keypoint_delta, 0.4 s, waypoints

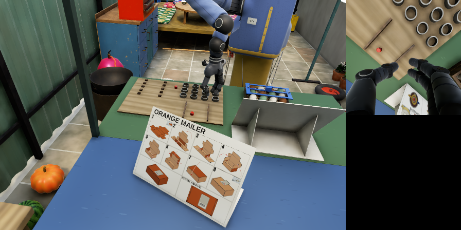R 232 644 1121, 2 100 1, 83 -2 56, 24, tips 0 -24 176, 15 23 178, -15 22 178. Base. Camera 1604, 2 59 81, 100 -3 0

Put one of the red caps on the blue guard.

R417525473490499501506501489t500500500i500500500m500500500 B500500500
